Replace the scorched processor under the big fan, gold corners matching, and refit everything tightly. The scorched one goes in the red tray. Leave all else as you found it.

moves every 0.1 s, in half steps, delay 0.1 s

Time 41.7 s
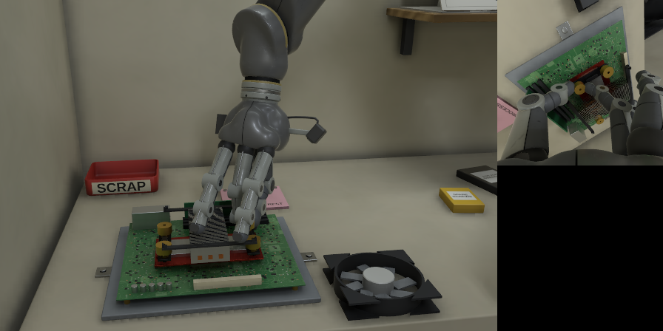C520 R498584427489596474464472411015t500479674i530603672m500517678r470606671e570447423

Rr500495503
hold
R500496500i500497501r500498501
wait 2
Rt500516494i500501500m500472487
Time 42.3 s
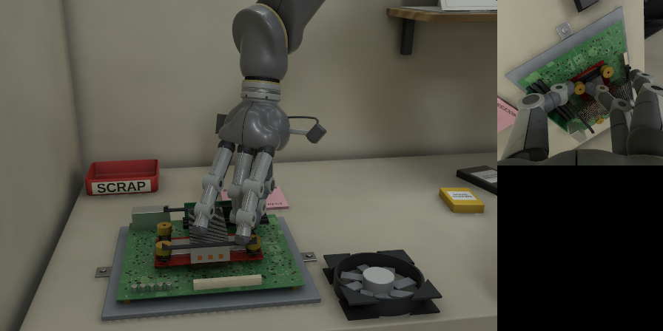C520 R498584427489596474464472411015t500479674i530595676m500516678r470601674e571447423

Rt500501500m500499500
Rt500499500m500501500
Rt500498500m500502500
Rt500497499m500502499
Rt500498499
hold
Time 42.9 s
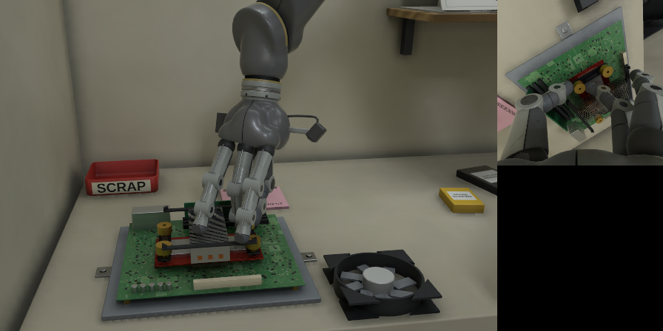C520 R498584427489596473464471411022t500474674i530596676m500520678r470601674e571447423

Rm500501500
Rt500500501i500514492m500504500r500512493
Ri500520488m500504500r500515491
Ri500520487r500513491
Rt500500501i500516489r500507495
Ri500511492r500505496
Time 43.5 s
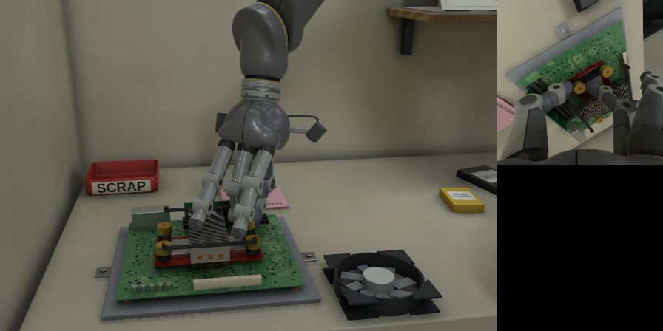C520 R498584427489596473464471411027t500474675i530613666m500524678r470613667e571447423

Rt500499501i500507494r500506495
Rr500511491
Ri500502498
R500502500r500510491
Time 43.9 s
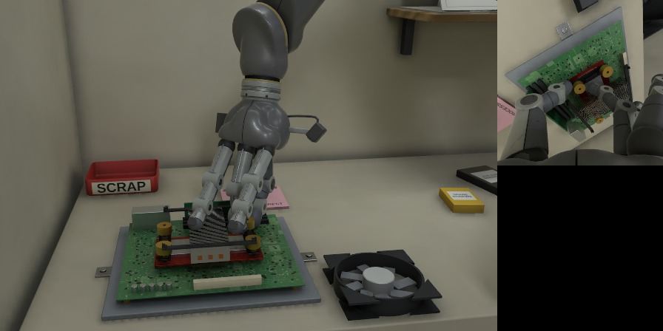C520 R498584427489596473464471411028t500473676i530623658m500524678r470616665e571447423

Rr500505496
Rr500503497
hold
R500496500
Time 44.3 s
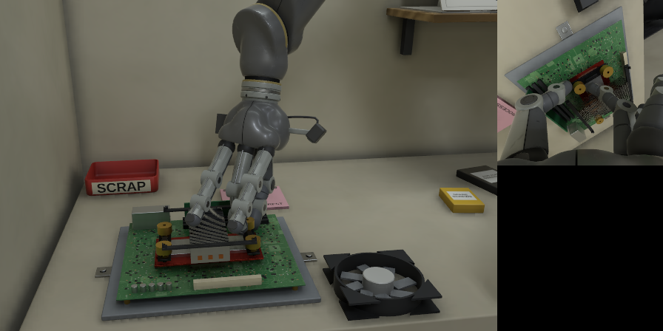C520 R498584427489596473464471411028t500473676i530625657m500524678r470624658e571447423

R500482500
R500466500
R500454500e515478480
R500448500499502498500e518476477
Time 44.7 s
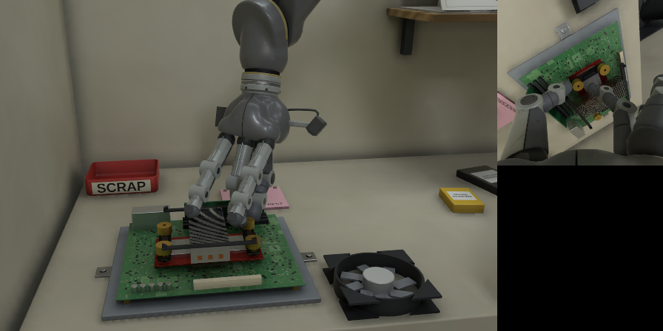C520 R498580427489596473464471411028t500473676i530625657m500524678r470625657e572445421

R501452494500518500500e523472474
R505462489500540500500e526468464
R506478481500564500500
R504494475500582500500
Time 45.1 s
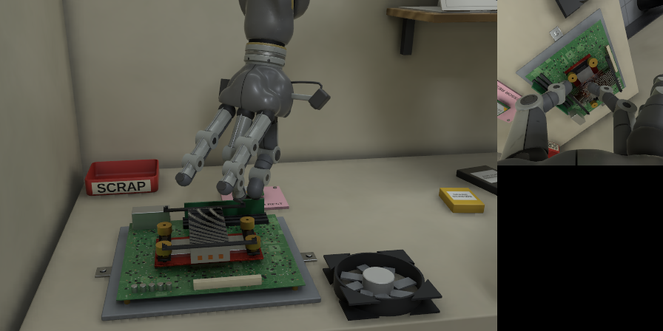C520 R499570426485596475451471418028t500473676i530625657m500524678r470625657e577438415

R506500474500584500500
R504500475500580500500
R504500478500574500500
R502500479500564500500
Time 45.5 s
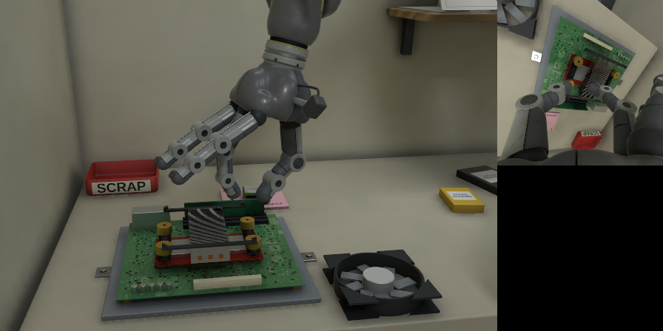C520 R499569421473596489412471463028t500473676i530625657m500524678r470625656e581432403

R503500480500560500500
R504500482500558500500
R503500483502552499500
R500500483503550500500
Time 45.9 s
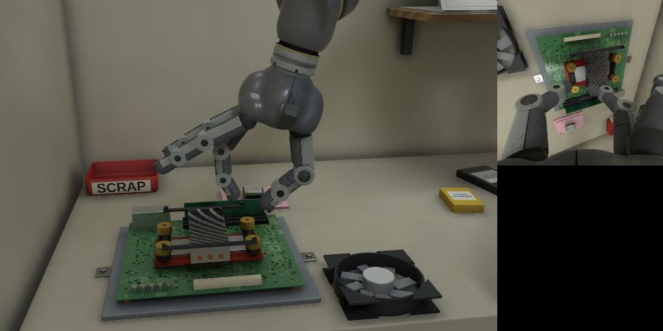C520 R500569417471596502405471509028t500473676i530625657m500524678r470625656e581430391

R500500483503550500500
R501500484500550500500
R501502484500550500500
R501506487502544499500
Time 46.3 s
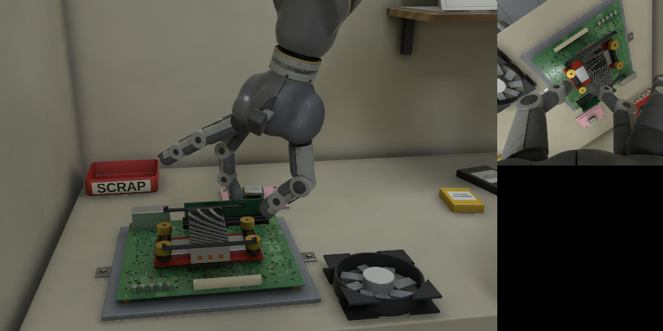C520 R500569413474596513415471544028t500473676i530625657m500524678r470625656e579430378

R501516492502528499500e476516456
R500524497e478514479
R500516500500502500500
R501504502
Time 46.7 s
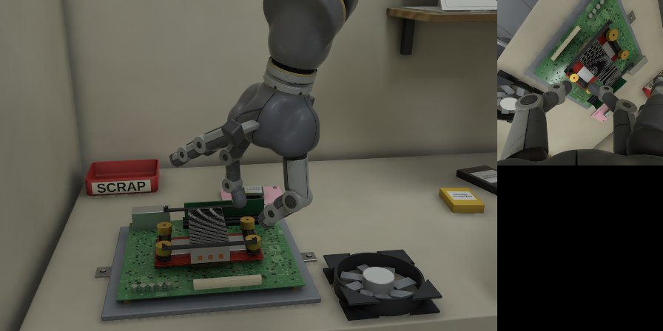C520 R500573411478596519427471562028t500473676i530625657m500524678r470625656e575433368

hold
hold
hold
R500516500500508500500
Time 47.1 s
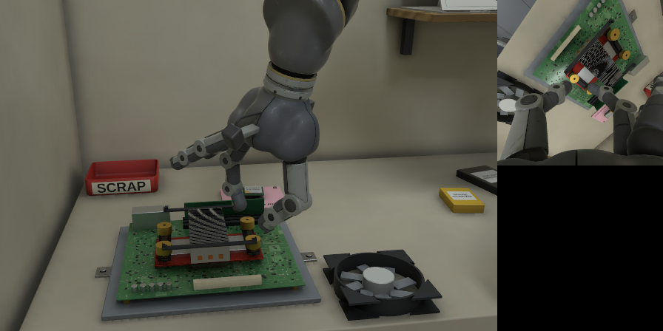C520 R500573411478596519427471562028t500473676i530625657m500524678r470625656e575433369

R499530498500516500500
R499536498500520500500
R500534500500520500500
R500530500500518500500
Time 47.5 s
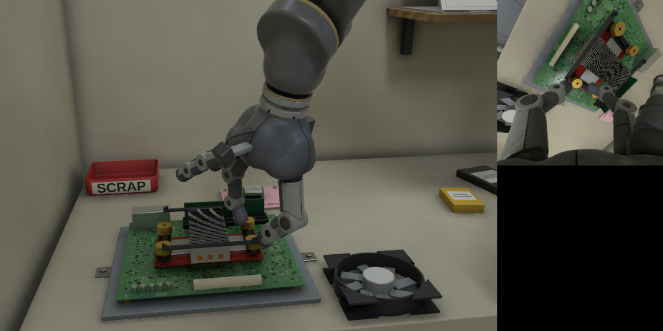C520 R500580411480596521435471571028t500473676i530625657m500524678r470625656e570437366

R500526500501514502500
R500514500501508502500
hold
R501500502
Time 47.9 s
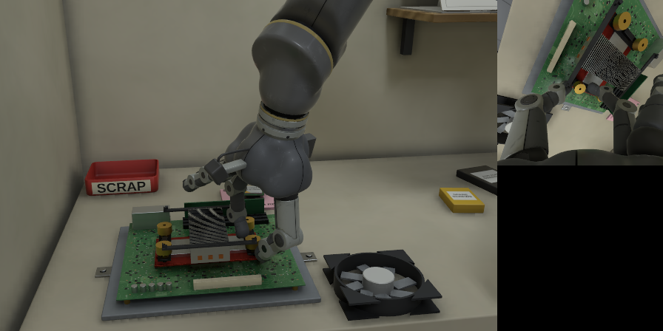C520 R500584411482596523442470576028t500473676i530625657m500524678r470625656e565441362

hold
Rt500504500m500496500
Rt500505500m500495500
Rt500505500
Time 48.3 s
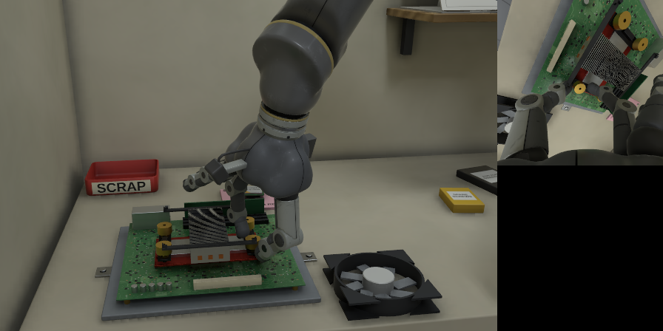C520 R500584411482596523442470576025t500474676i530625657m500523678r470625656e565441362

Rt500500499m500495500
Rt500501500m500499500
Rt500514495i500497503m500481492r500496503
Rt500527489i500493506m500464481r500493506
Rt500536482m500452469r500493506
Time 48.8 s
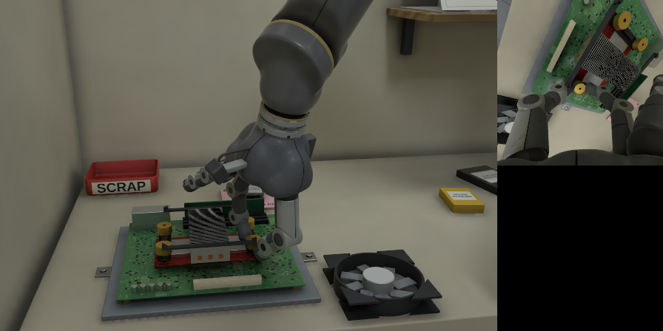C520 R500584411482596523442470576018t500477676i530624658m500518678r470623658e565441362

R500498500500496500500t500534482i500492506r500492506
R500498500500476500500t500533483i500492506m500452469r500492506
R501498502500456500500i500492506r500492506
R502496503498446501500i500492505m500451469r500492505
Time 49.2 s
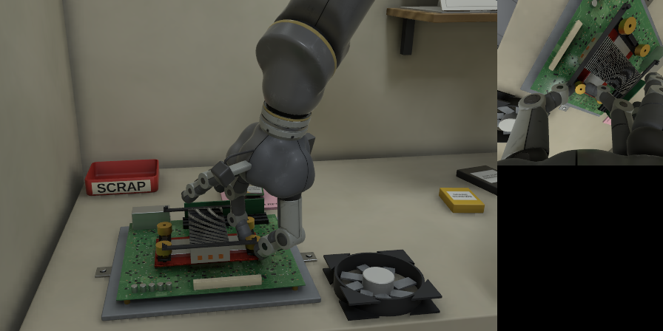C520 R501584411480596521432471568015t500480675i530614665m500518677r470614665e566440366

R501496502500448503500i500492505r500492505e518482571
R498498501501468502500i500492505r500492505
R499496498501488502500i500492505r500492505
Ri500492504r500492504
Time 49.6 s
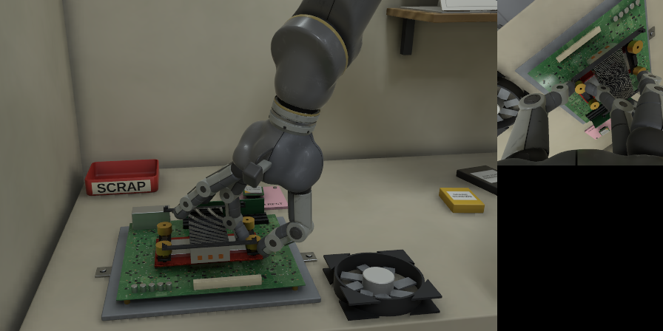C520 R501584411474596513415471545015t500480675i530605671m500518677r470605671e569436378

hold
Rt500524489i500498501m500461479
R500498500t500509497i500503499m500486495r500502499
R500498500500506500500t500499500m500501500r500504498
R497498500500526500500t500498500m500502500
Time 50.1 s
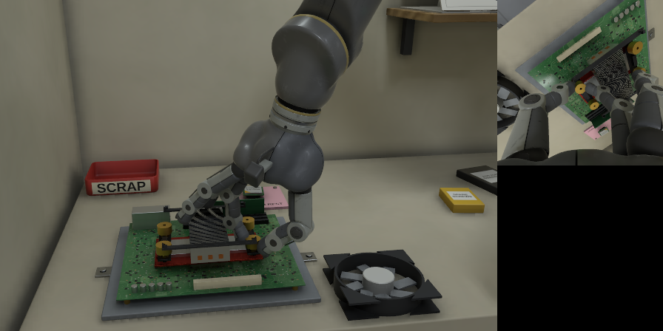C520 R501584411474596513415471544016t500480675i530600674m500519678r470598675e569436379

R498500497501544502500t500497500m500503500e487514440
R498500497501554502500
R499500498502552499500r500501500
R499500498502532499500t500499499
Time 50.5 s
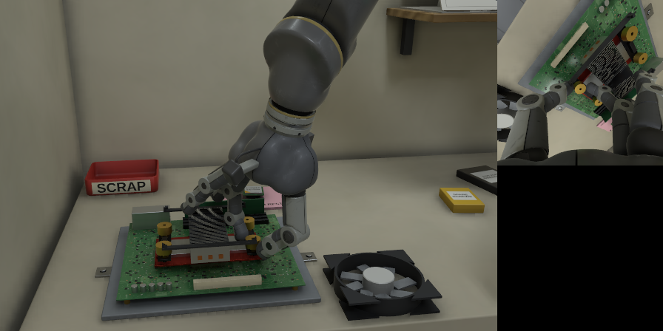C520 R501584411479596520432471567023t500476675i530602674m500522678r470601673e567439368

hold
R502500503t500499500i500510494m500502500r500509495
Rt500499501i500514491r500515490
Rt500501501i500522484m500495500r500521485
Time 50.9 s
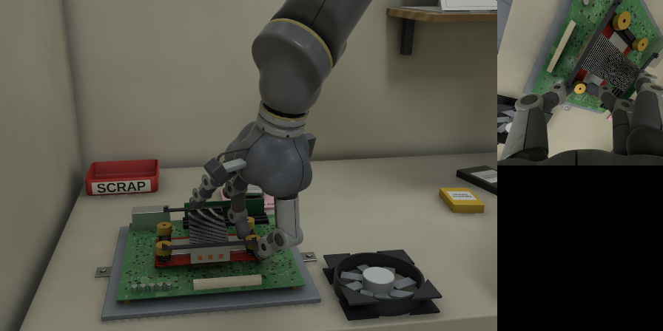C520 R500584411482596523442471576024t500475674i530603673m500522678r470604672e565441362

Rt500503501m500495500
Rm500495500
Rt500504501m500498500
Rt500505498i500500499m500489496r500500499
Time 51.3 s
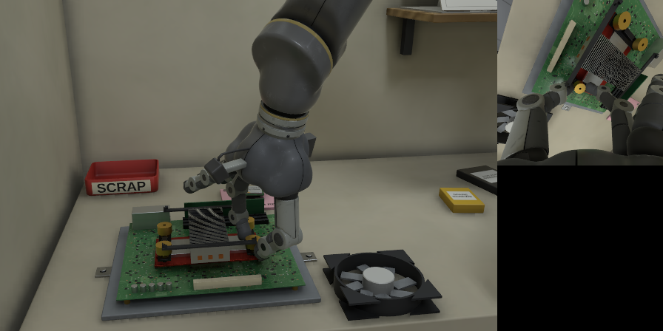C520 R500584411482596523442471576020t500476676i530624658m500520678r470624658e565441362

Rt500518492i500496503m500470485r500497502
Rt500529485i500493506m500454472r500494505
Rt500532483i500492506m500451468r500493506
R500498500500496500500i500492506m500451468r500494504
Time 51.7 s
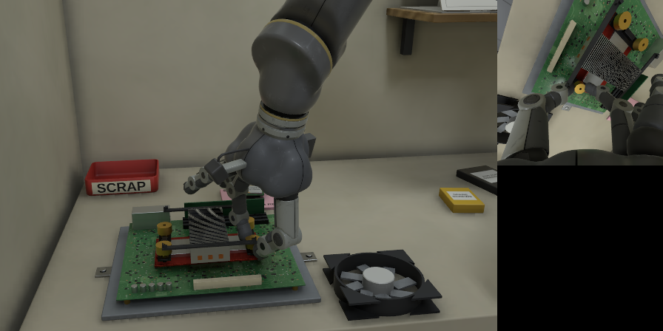C520 R500584411482596523442471576016t500479675i530621660m500518678r470617664e565441362

R501498502500476500500i500492506r500495504
R502498503501454502500i500492505r500496503
R502498503501446502500i500492505r500493504
R501498502501448502500i500492505r500496502
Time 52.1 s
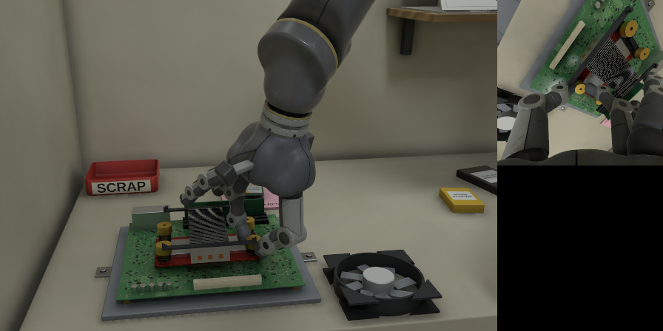C520 R501584411479596519429471564015t500480674i530612667m500518677r470611668e567439369

R501498502498468501500i500492505e511490544
R500498500498488501500t500530485i500492505r500496502
R500498500i500492504r500493504
hold
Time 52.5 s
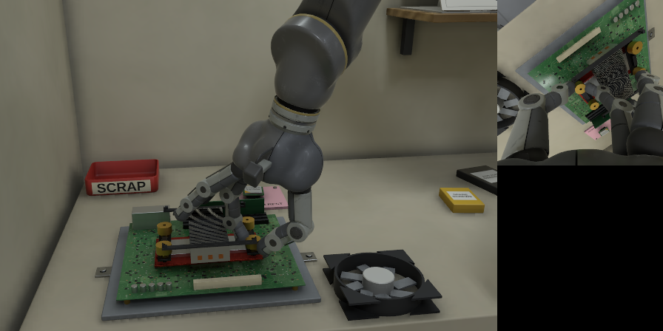C520 R501584411474596513415471545015t500480674i530602673m500518677r470606671e569436379

Rt500523489i500497501m500460478r500497502
Rt500508497i500502499m500485495r500502499
R500498500501506502500t500499500i500504498m500501500r500504497
R500498500501526502500t500498500m500502500e495506469
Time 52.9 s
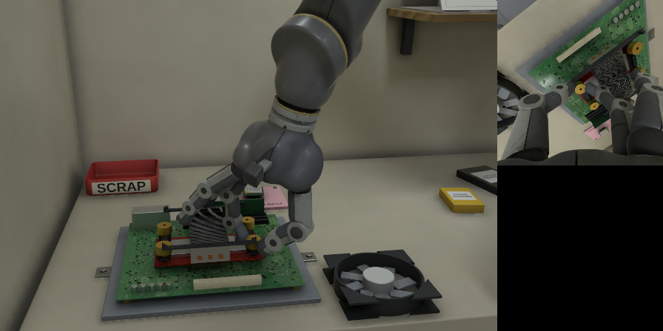C520 R501584411474596513415471545015t500479674i530597675m500518678r470600674e569436379

R499500498500544500500t500498500i500502499m500503500
R499500498500552500500t500498500
R498500497502552499500r500501500
R499500498502532499500
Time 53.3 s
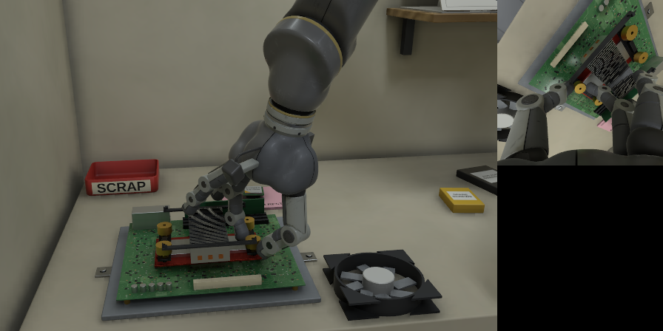C520 R501584411479596520432471567022t500476675i530600674m500521678r470604672e567439368

hold
Rt500502499
R500500500t500501500i500508496m500502500r500506496
Rt500497501i500524483m500495500r500520485
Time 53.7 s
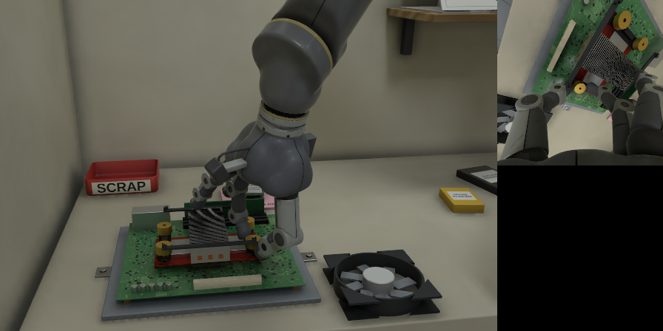C520 R501584411482596523442471576023t500476675i530600674m500522678r470604672e565441362

Ri500523484
hold
Rt500502500i500506495m500495498r500505496
Rt500514496i500497503m500479491r500497503
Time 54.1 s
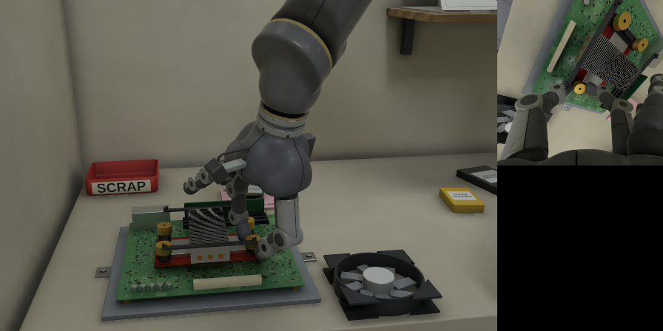C520 R500584411482596523442471576022t500474675i530623658m500519679r470623658e565441362

Rt500525489i500493506m500463479r500493506
Rt500532484i500493506m500452468
Ri500492506r500492506
R502498499500496500500t500530485i500492506m500451468r500492506
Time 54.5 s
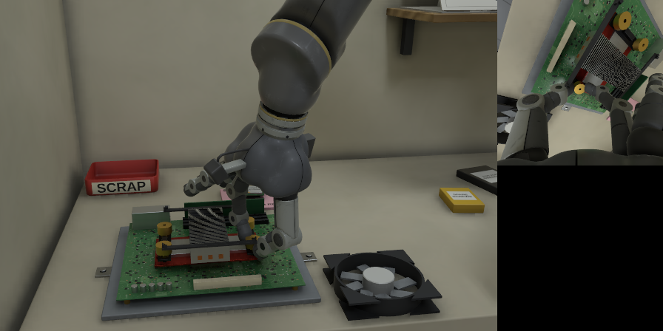C520 R500584411482596523442471576016t500478674i530619662m500517677r470618662e565441362

R503498500501476502500t500530486i500492506r500492506
R503498500501454502500i500492505r500492505
R503498500500444500500i500492505r500492505
R501498502500448500500t500529486r500492505
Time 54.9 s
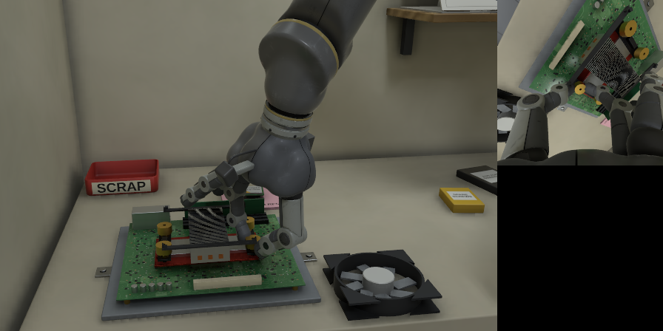C520 R500584411478596520429471564015t500479674i530610669m500517677r470610669e567439369

R501496502500468500500i500493504r500492505e513488542
R501496502500488503500
hold
Ri500497501r500499500
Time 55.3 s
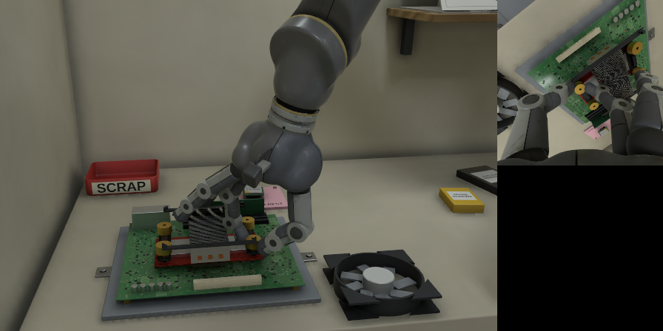C520 R500584411474596513415471544015t500479674i530602673m500517677r470600674e569436379

R502498499500500500500t500523490m500461478
Rt500508497i500501500m500485494
R500498500500504500500t500499500i500502499m500501500r500501500
R500498500500524500500t500498500m500502500
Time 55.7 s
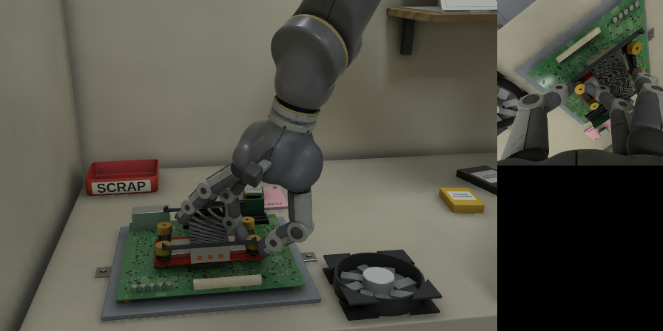C520 R501584411474596513415471545016t500479674i530599674m500518678r470599675e569436380

R499498498501546502500t500497500m500502500
R498500497503554500500
R499500498502552499500
R500500500500532500500t500500499
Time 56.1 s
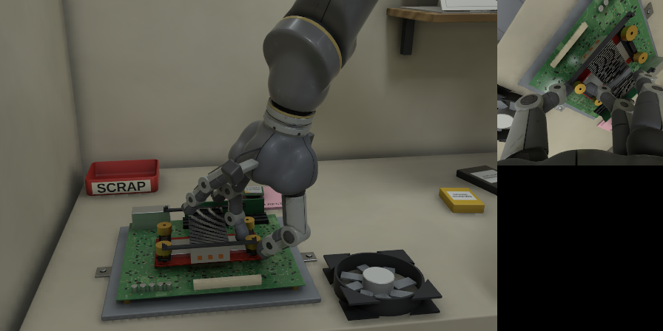C520 R500584411479596520432471567022t500476674i530601674m500521678r470600675e566439367

Rt500502499m500500499
R501500502t500503500
hold
Rt500495502i500524483m500497500r500525482
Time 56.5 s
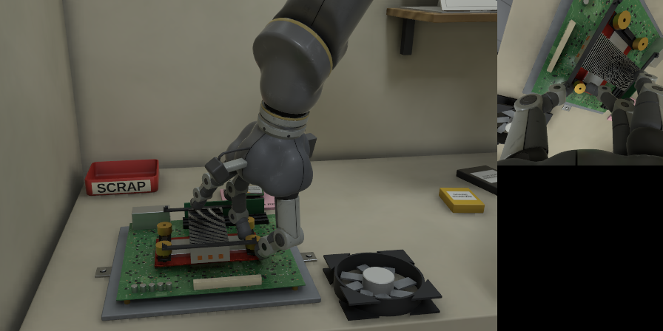C520 R501584411482596523442471576022t500476674i530601674m500521678r470600675e565441362

hold
Rt500497502m500501501
Rt500512497i500504497m500483493r500505496
Rt500526490i500493505m500465481r500497503
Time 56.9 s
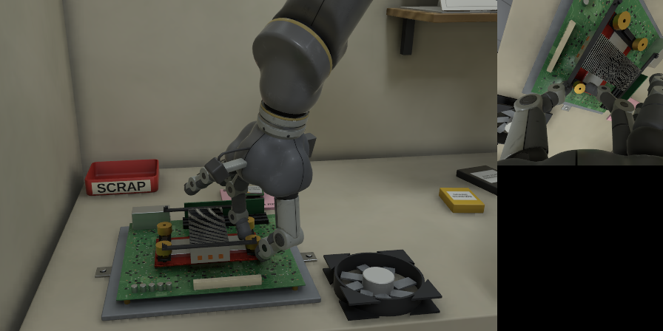C520 R500584411482596523442471576024t500473675i530622659m500520678r470623659e565441361

Rt500534483i500492506m500453469r500492507
R502498499500496500500t500531485i500492506m500454471r500491507
R503498500500476500500t500531485i500492505m500453470r500492506
R503498500500454500500t500530486i500492505r500492506
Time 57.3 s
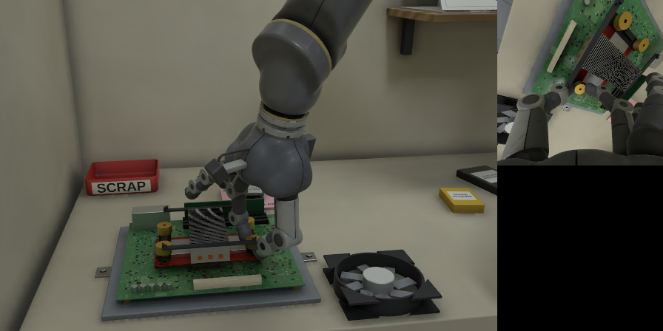C520 R500584411482596522441471575016t500479674i530616664m500518677r470617664e565441362

R502498503501446502500i500492505r500492505
R502498503501448502500i500492505r500492505
R501496502501466502500i500493504r500496502
Rt500529486i500493504r500495503
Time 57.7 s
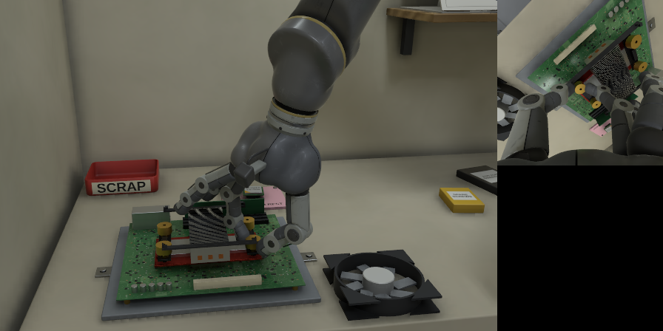C520 R501584411475596515418471549015t500480674i530607670m500518677r470607671e568437377

Ri500493504r500495503
hold
Rt500522490m500462479
Rt500508497i500501499m500486495r500501499
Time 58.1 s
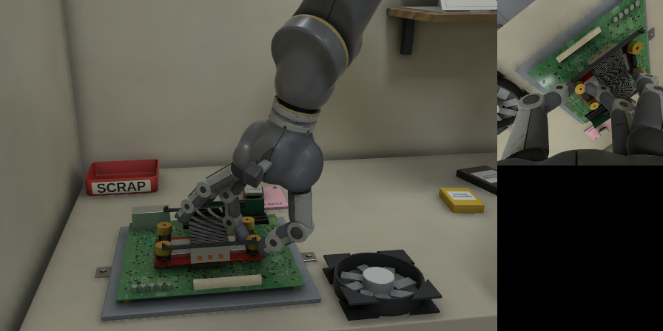C520 R501584411474596513415471545015t500480674i530599674m500518677r470602674e569436379

R500498500500504500500t500499500i500504498m500501500r500503498
R499498498500524500500t500498500m500502500
R499500498501546502500
R498500497501554502500
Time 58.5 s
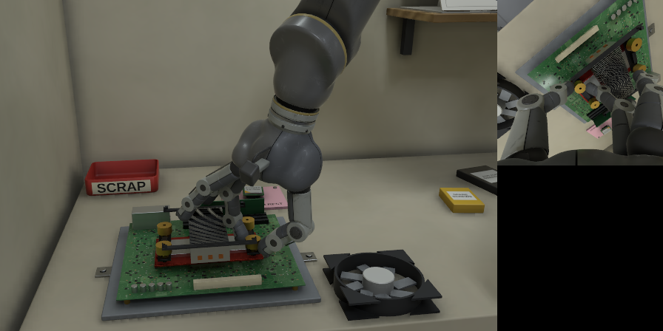C520 R501584411476596515419471552020t500477674i530601673m500520678r470603673e568437376

R499500498502552499500
R500500500502532499500
hold
R501500502
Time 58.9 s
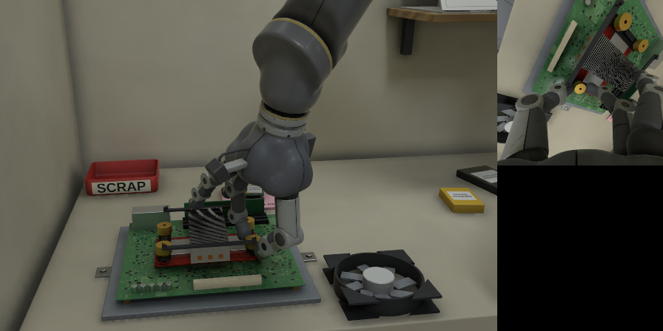C520 R500584411482596523442471576021t500477674i530601673m500521677r470604672e565441361

hold
Rt500496502i500523484m500498501r500521485
Rm500497501
hold
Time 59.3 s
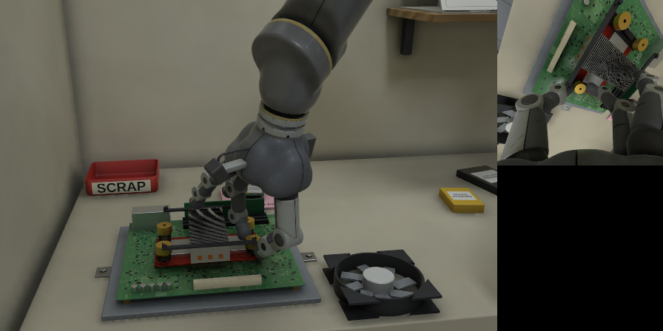C520 R500584411482596523442471576021t500477674i530602673m500521677r470604672e565441361

Rm500499500
Rt500512496i500499501m500481492r500500499
Rt500525489i500494505m500463480r500496504
Rt500534483i500492506m500451468r500492507
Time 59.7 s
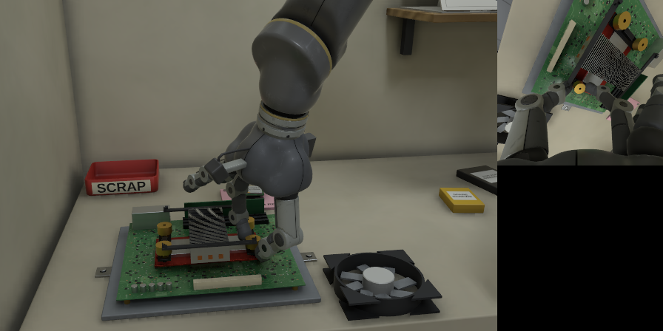C520 R500584411482596523442471576021t500474676i530624658m500518678r470624658e565441361

Rt500531485i500492506m500453469r500492507
R502498499500496500500i500492506m500452468r500491506
R503498500500476500500i500492505r500493505
R503498500500456500500i500492505r500496503
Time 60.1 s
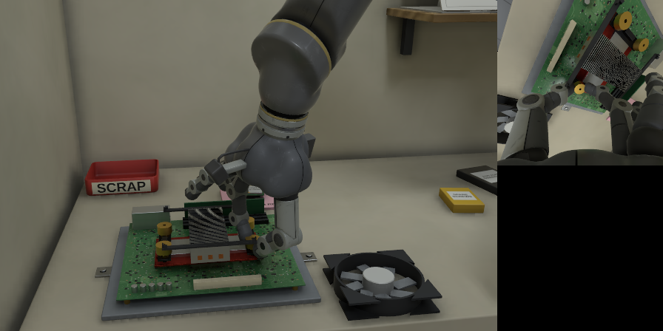C520 R500584411482596523441471575015t500479674i530615665m500517677r470613667e565441362

R503498500501446502500i500492505
R503498500501446502500i500492505r500501499
R501498502498466501500i500492504
Ri500492504
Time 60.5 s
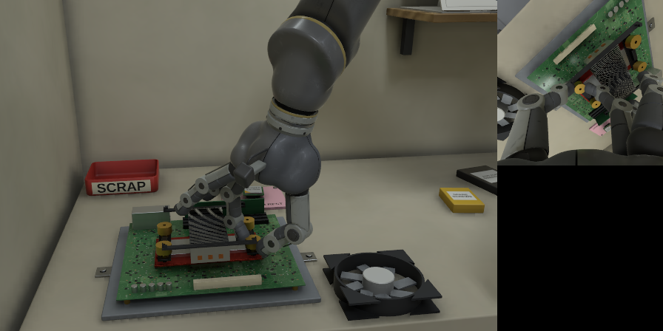C520 R501584411475596515418471548015t500479674i530605671m500517677r470608670e568437377

Ri500493504r500497501
R502498499501500502500r500496502
Ri500496502r500495503
Rr500494503
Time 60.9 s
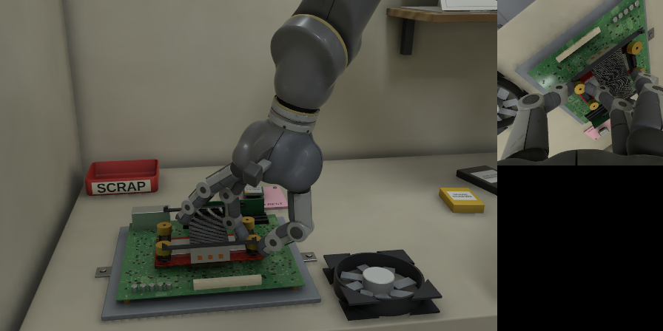C520 R501584411474596513415471545015t500479674i530597675m500517677r470605672e569436380

Rt500522490i500499500m500461478r500496502
Rt500508497i500501500m500486494r500500499
R502498499500504500500t500499500i500502499m500501500r500504498
R502498499500524500500t500498500m500502500
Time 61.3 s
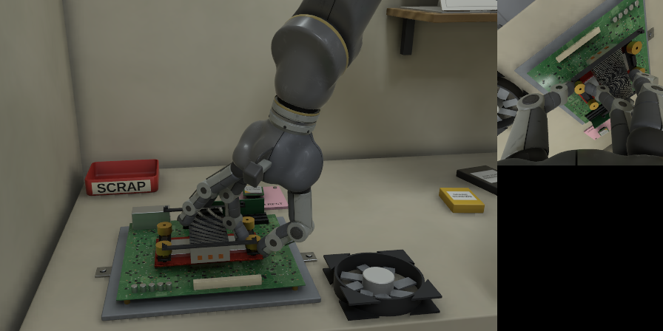C520 R501584411474596513415471545015t500479674i530595676m500517678r470600674e569436380

R499500498500546500500t500497500m500502500
R498500497502554499500
R499498498503552500500
R500498500501532502500m500499499
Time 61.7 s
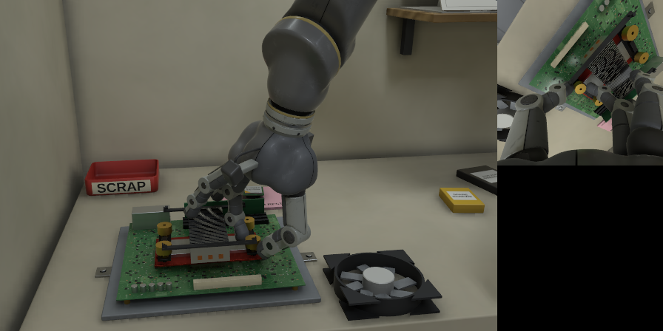C520 R501584411479596520432471567022t500476674i530596675m500521678r470604672e566439367

Rt500502500
Rt500503500
hold
Rt500496502i500529481m500497501r500521485
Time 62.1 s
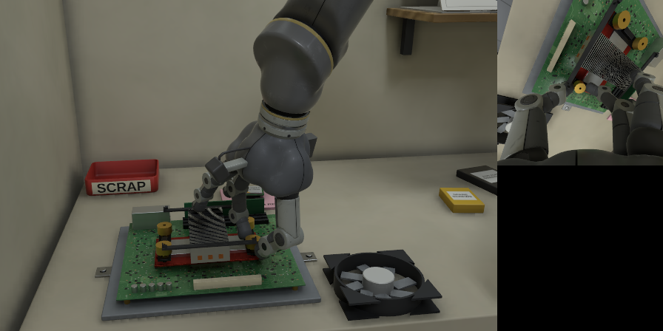C520 R501584411482596523442471576021t500476674i530596675m500520677r470604672e565441362

Rt500502500i500527483m500491497r500519486
R498500501t500515494i500517489m500472487r500511492
Rt500529487i500496503m500457474r500496503
R502500499500496500500t500531484i500492506m500455471r500492506
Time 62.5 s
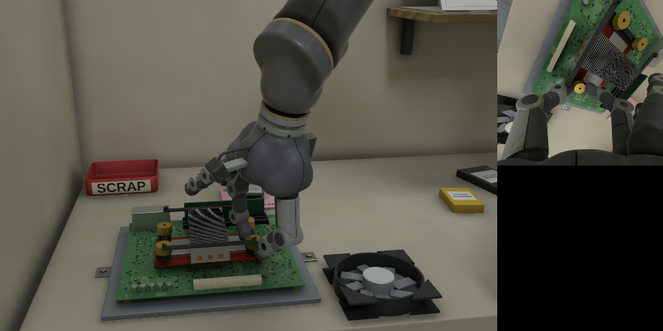C520 R500584411482596523442471576018t500477675i530620661m500518677r470621660e565441362

R502500499500476500500t500529487i500492506m500456474r500492506
R503500500500454500500t500523490i500492505m500462480r500492505
R501498502500444500500t500518493i500492505m500468484r500492505
R501498502500448500500t500521491i500492505m500463480r500492505
